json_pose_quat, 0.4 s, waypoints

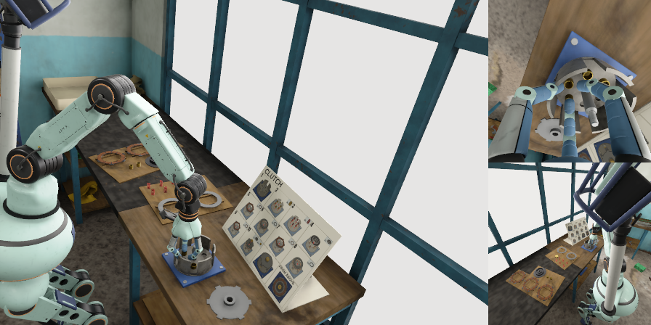R 310 -393 63, 0 0 -100, 100 0 0, 27, tips 0 -19 146, 19 10 147, -20 11 147. Base. Camera -160 -1184 922, 56 68 -48, 81 -57 15
{"arm": {"position": [0.310, -0.393, 0.063], "rotation": [0.003, -0.706, -0.708, 0.000], "gripper": 0.027, "thumb": [0.000, -0.019, 0.146], "index": [0.019, 0.010, 0.147], "middle": [-0.020, 0.011, 0.147]}, "base": [0.000, 0.000, 0.000]}

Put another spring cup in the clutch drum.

{"arm": {"position": [0.316, -0.355, 0.134], "rotation": [0.004, -0.706, -0.708, 0.003], "gripper": 0.025, "index": [0.018, 0.011, 0.146], "middle": [-0.018, 0.010, 0.146]}, "base": [0.000, -0.001, 0.001]}
